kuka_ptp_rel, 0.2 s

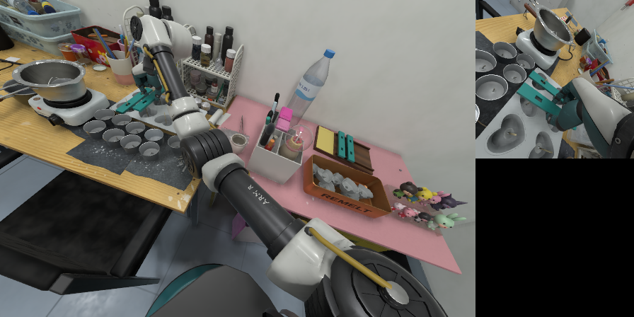R joints 89 0 54 20 -90 -35, 787 -174 59, 4 -4 -100, 77 64 0, 12, tips 15 28 124, 15 64 126, 7 44 65, -10 42 58, -22 41 52. Torso joints 91. Base. Head -38 36. Camera 231 -56 429, 39 -50 -78, -57 -79 22

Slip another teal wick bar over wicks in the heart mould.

PTP_REL {A1 -1.15, A2 0.15, A3 0.06, A4 0.69, A5 0.79, A6 -0.27}
GRIP(0.0)
